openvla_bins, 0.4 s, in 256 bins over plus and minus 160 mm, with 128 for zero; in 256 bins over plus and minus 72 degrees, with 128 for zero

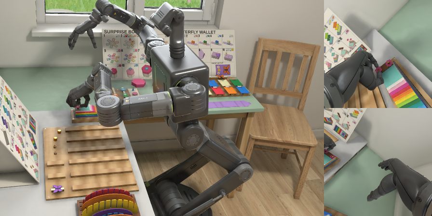R -389 -304 2054, -10 86 50, -94 8 -33, 96, tips 15 -12 123, 21 106 124, 4 106 125, -13 107 122, -28 104 102. L -390 1 1923, -11 86 50, 98 2 18, 7, tips 19 -31 107, 18 -61 109, 6 -45 64, -10 -42 58, -22 -41 53. Base. Camera 1060, 10 -86 -50

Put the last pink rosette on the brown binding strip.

128 128 128 128 128 128 255 128 128 128 128 128 128 128 128 128 128 128 128 128 128 128 129 127 130 128 128 128 0 128 128 128 128 128 128 128 128 128 128 128 128 128 128 128 128 128 128
